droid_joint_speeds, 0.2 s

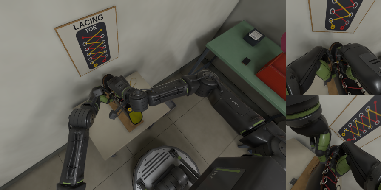R joints 78 13 -83 89 25 -79 73, 604 19 173, 32 -5 -95, 95 8 31, 0, tips 18 37 106, 19 53 109, 6 44 67, -10 42 60, -22 41 55. L joints 60 32 -55 85 69 -55 61, 596 44 169, -11 -73 -68, -99 -1 17, 5, tips 18 -32 107, 18 -62 108, 6 -43 74, -10 -40 66, -22 -39 59. Torso joints 233. Base. Camera 314 154 800, 27 -34 -90, -62 -78 11

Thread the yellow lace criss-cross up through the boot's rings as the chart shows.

[0.00, 0.00, 0.00, 0.00, 0.00, 0.00, 0.00, 1.00, 0.000, 0.000, 0.000, 0.000, 0.000, 0.000, 0.000, 0.000, 0.000, 0.000, 0.000, 0.000, 0.000, 0.000, 0.000, 0.36, -0.19, -0.27, -0.05, -0.37, -0.56, 0.22, 0.95, 0.000, 0.000, 0.000, 0.000, 0.000, 0.000, 0.000, 0.000, 0.000, 0.000, 0.000, 0.000, 0.000, 0.000, 0.000, 0.000, 0.000, 0.000, 0.00]
